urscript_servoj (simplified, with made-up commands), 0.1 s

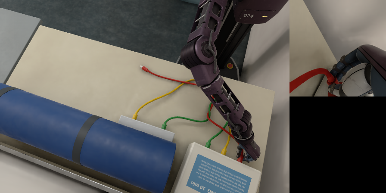R joints 94 20 -121 73 76 -20 -8, 651 -21 61, 47 -17 -87, 36 93 1, 10, tips 10 27 104, 20 49 105, 7 50 105, -9 36 47, -18 35 42. Torso joints 652. Base. Camera 699 -356 898, -30 -7 -95, -9 99 -5
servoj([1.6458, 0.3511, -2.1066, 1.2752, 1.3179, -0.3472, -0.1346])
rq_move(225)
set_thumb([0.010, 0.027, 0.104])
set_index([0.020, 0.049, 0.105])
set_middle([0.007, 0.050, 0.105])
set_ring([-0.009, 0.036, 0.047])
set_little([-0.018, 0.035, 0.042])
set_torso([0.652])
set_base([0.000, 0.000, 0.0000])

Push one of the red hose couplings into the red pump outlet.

servoj([1.6110, 0.3974, -2.0904, 1.2789, 1.2245, -0.2420, -0.0504])
rq_move(255)
set_thumb([0.015, 0.054, 0.092])
set_index([0.017, 0.036, 0.100])
set_middle([0.005, 0.036, 0.099])
set_little([-0.018, 0.034, 0.043])
set_base([0.000, 0.000, -0.0002])
